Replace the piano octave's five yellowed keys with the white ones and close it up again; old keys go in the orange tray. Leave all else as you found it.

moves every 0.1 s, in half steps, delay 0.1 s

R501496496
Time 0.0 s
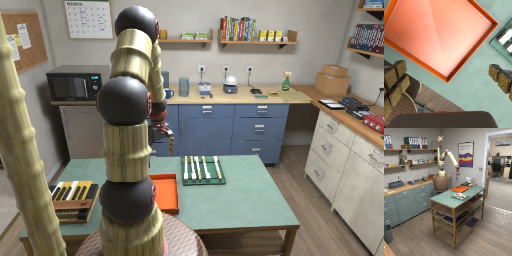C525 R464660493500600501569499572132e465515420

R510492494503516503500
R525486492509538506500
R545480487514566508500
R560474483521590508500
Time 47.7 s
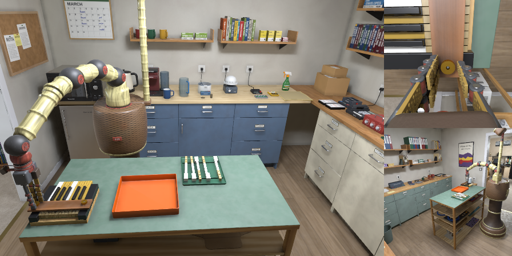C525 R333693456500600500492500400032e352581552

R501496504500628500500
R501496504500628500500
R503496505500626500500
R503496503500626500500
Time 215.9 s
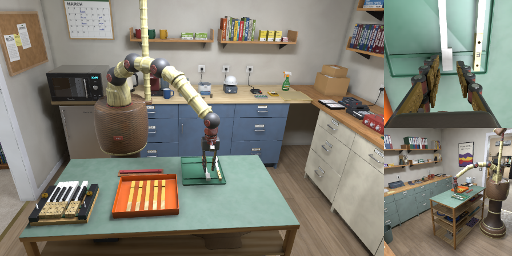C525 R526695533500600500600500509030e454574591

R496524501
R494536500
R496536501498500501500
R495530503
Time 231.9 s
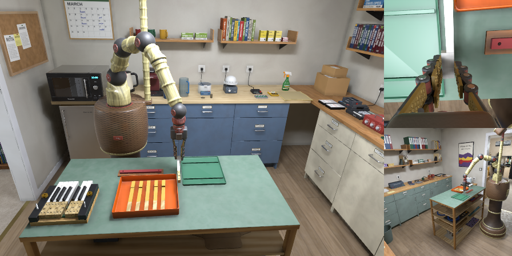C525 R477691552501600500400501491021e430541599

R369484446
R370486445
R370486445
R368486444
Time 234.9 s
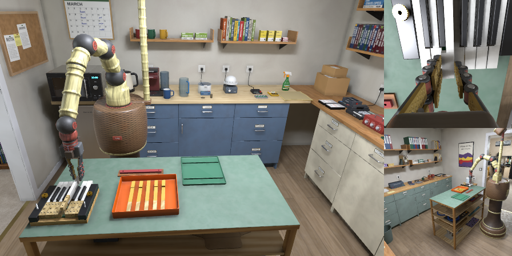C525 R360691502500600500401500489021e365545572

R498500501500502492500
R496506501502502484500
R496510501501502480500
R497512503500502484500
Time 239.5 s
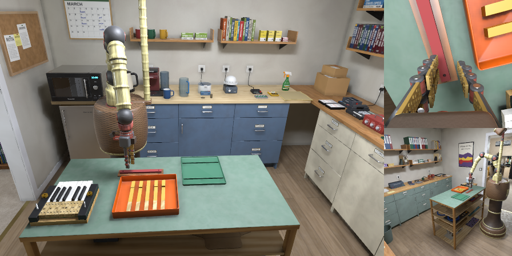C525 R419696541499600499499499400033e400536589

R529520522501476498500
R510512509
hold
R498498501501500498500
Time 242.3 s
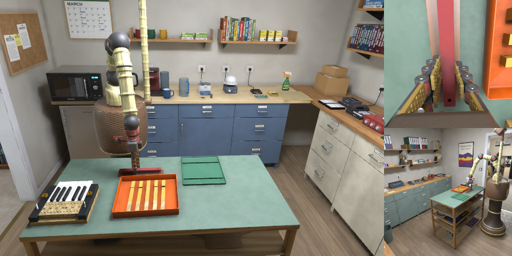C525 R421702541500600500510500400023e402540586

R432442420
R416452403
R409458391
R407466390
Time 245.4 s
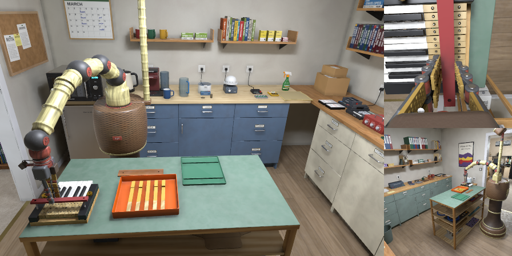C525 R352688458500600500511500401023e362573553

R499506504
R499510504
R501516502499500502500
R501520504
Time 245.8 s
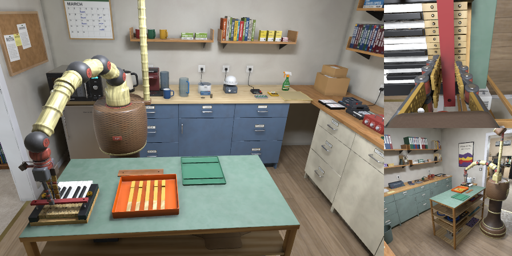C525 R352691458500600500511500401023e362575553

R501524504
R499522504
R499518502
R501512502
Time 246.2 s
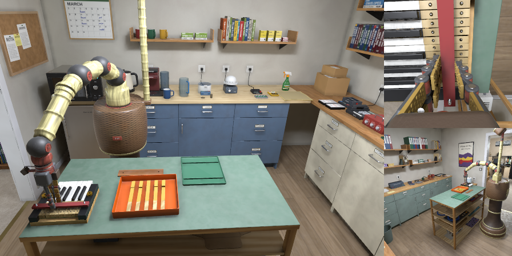C525 R352696458499600500511500401023e362578552

R501506504
hold
hold
hold
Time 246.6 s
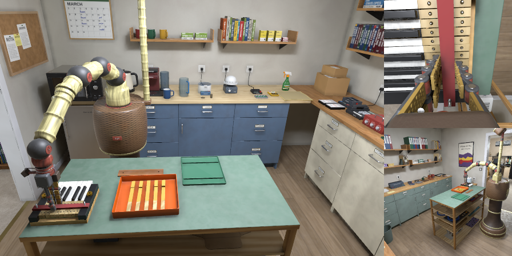C525 R352697458499600500511500401023e362579552

R501494502500502500510
hold
hold
hold
hold
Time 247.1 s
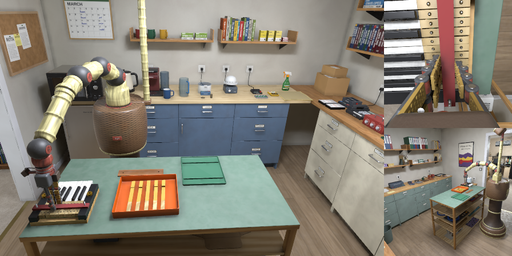C525 R352697458499600500510500401024e362579552

hold
hold
hold
R501480504
R502462507
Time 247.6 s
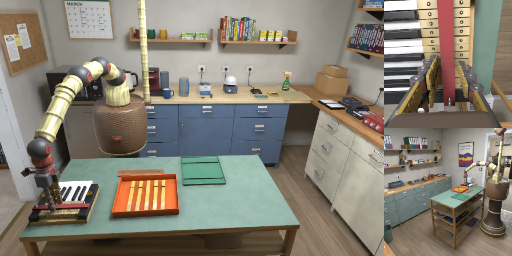C525 R352697458499600500510500401033e362578552

R512448518
R526452536500500500532
R549462559
R566476580
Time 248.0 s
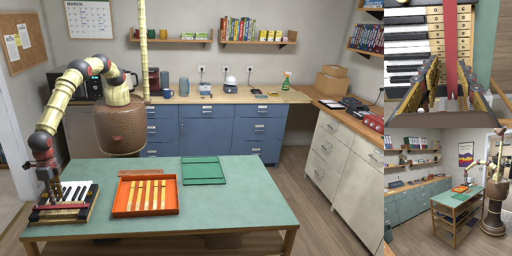C525 R355689463499600500510500401033e364566556

R580488596
R584498603
R588504606
R588508606
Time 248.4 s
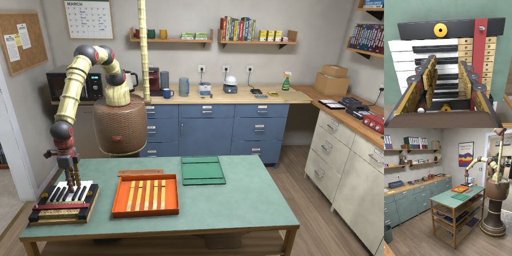C525 R371687482499600499510499401047e373551566

R586510606
R586514606
R585514608
R586516606
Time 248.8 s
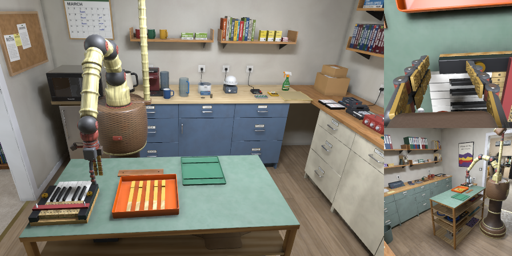C525 R389690503499600499510499401065e383542575

R584516605
R584518605
R584516605
R580518602
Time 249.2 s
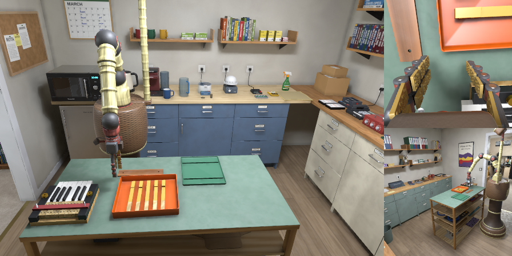C525 R407694524499600499510499401065e394538583

R571522591
R559524574
R540524550
R523522529
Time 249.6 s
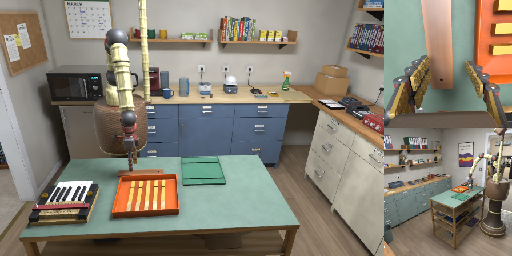C525 R422699542499600499510500401065e403539588

R507512512
R501502504
hold
hold
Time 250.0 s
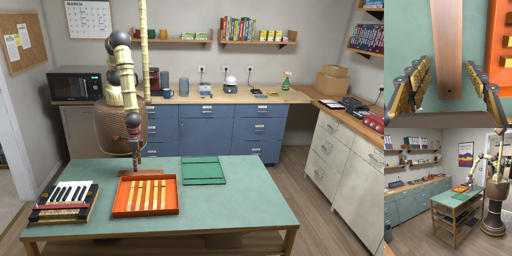C525 R424702544499600500510500401065e404540588

hold
hold
R496498499
R494498498
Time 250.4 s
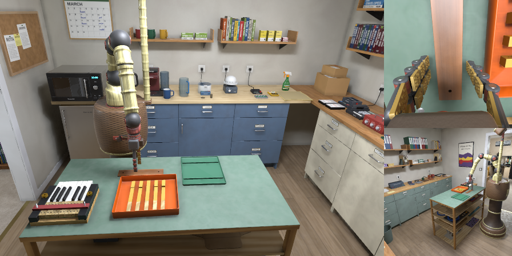C525 R424702544500600500510500401065e404540587

hold
hold
hold
R499508504
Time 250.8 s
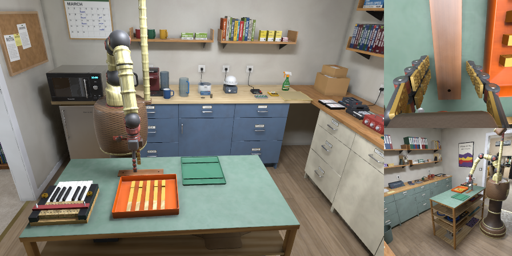C525 R423702544500600500510500401065e404540587

R497520503
R497530503
R498528499499502498500
R498524501
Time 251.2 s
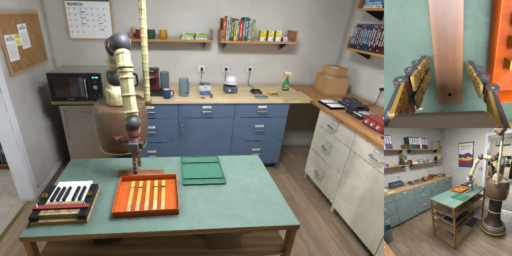C525 R423708544500600500510500400065e405544585

R498516501500502500484
R498508501500500500500
hold
R497498503
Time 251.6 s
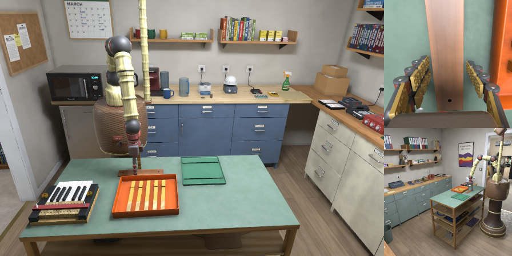C525 R423711544500600500509500400064e405547583

hold
hold
hold
hold
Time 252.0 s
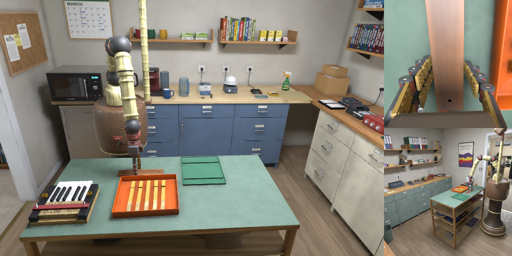C525 R423711544500600500509500400055e405546583

hold
R496482499500498500490
R491464494
R478446475
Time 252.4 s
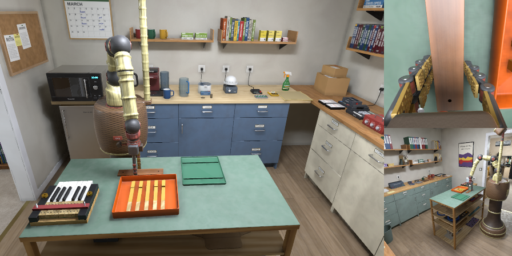C525 R423708543500600500510500401055e404544584

R463438459
R445436436
R431440417
R420450406
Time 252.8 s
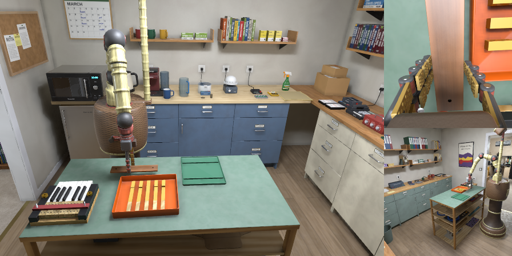C525 R413696531501600500510500401055e395538584

R416458403
R415468401
R413478400
R411484400
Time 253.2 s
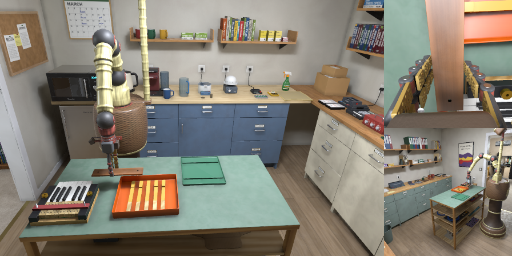C525 R395690510500600501510501401055e385540577

R411486398
R411486398
R411486398
R411488398
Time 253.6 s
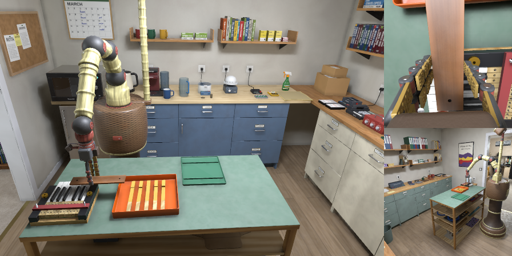C525 R377687489500600501510501401055e375549568

R411488398498498499500
R413490398
R418492404
R430500419
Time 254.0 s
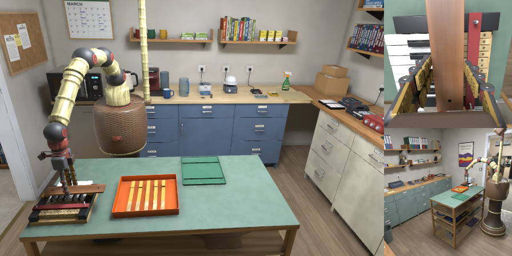C525 R360686468501600501511501401055e365563558

R446506438
R469510463
R486512484
R499506498
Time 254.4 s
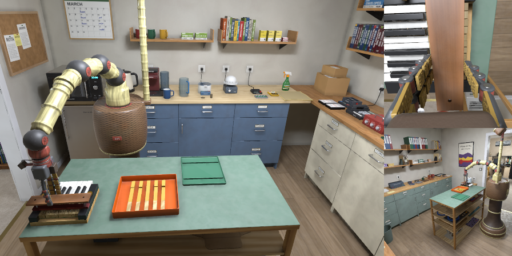C525 R351688458501600501511501401055e361573553

hold
hold
hold
hold
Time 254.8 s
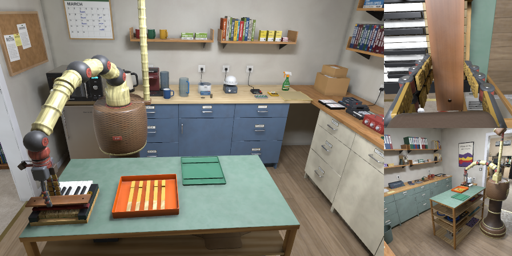C525 R351689458500600500511500401055e361574553

hold
hold
R503496505
hold
hold
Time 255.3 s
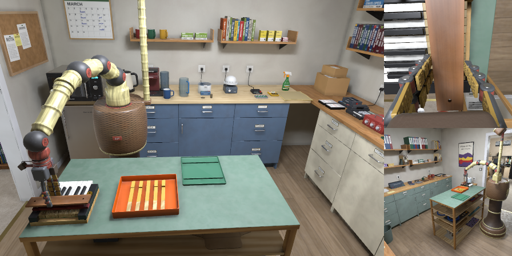C525 R352689458500600500511500401055e361574553

hold
R501498502
R501502502498502501500
R501508502
R503510505
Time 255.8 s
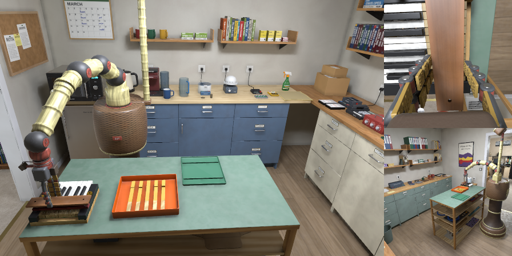C525 R352690458500600499510499401055e362574553

R503514505
R501516502
R499516502
R499512502
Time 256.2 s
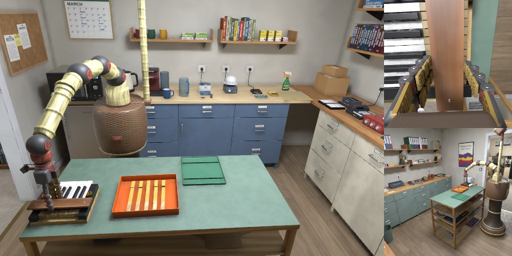C525 R352694458500600500510500401055e362577552

hold
R501498504
hold
hold
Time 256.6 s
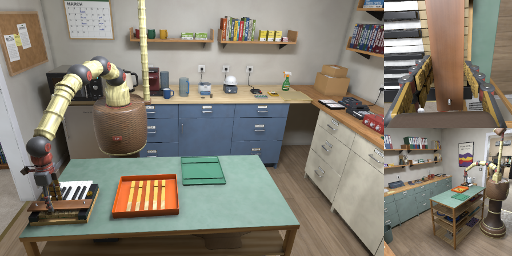C525 R352695458500600499510499401055e362577552

R501494502500502500510
hold
hold
hold
hold
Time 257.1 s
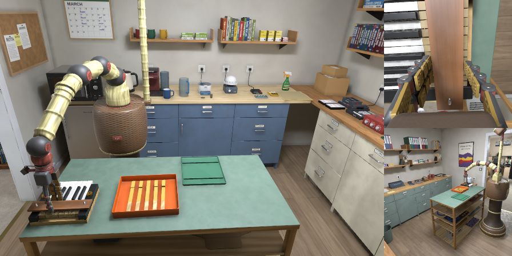C525 R352695458500600499510500400063e362577552

hold
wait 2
R498482506
R496468507
R483458516
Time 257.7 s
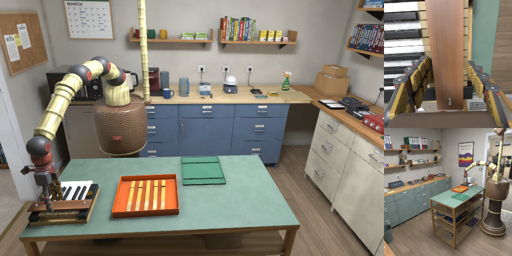C525 R352694458500600500509500400065e361575553

R468462533500500500471
R445472550
R430480560502498499500
R427496563
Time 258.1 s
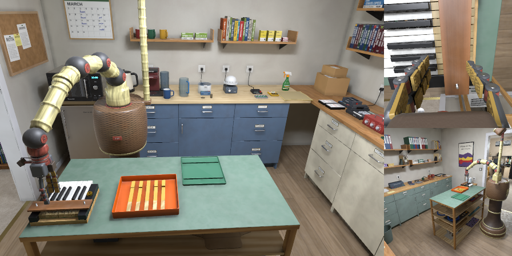C525 R344687465500600499509499400065e356565558

R436504555
R456512540
R474512526
R490508514
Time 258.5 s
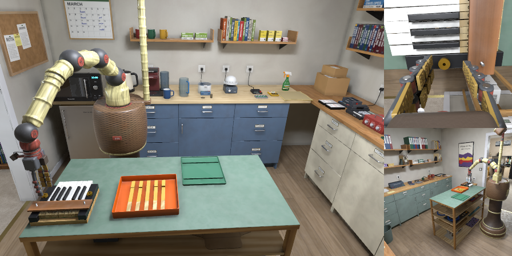C525 R332689475501600500510500401045e351562561

hold
R501494502
hold
hold
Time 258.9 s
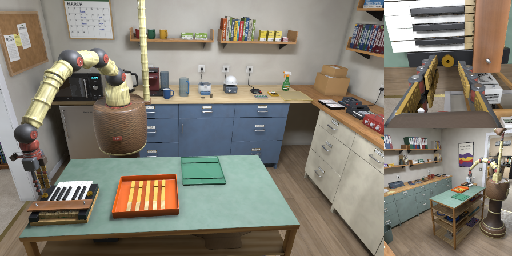C525 R331690476500600500510500401036e350562561

hold
R501506502
R501518502500498500500
R503528505
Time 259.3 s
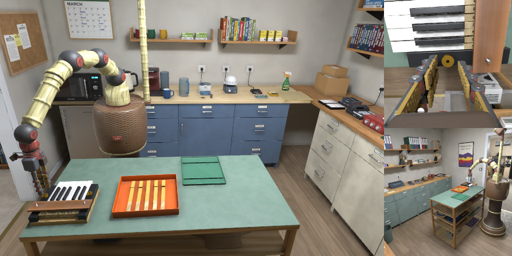C525 R331692476500600500511500401036e350563560

R503526503
R501520502498500501500
R501514502498502501482
R501506502
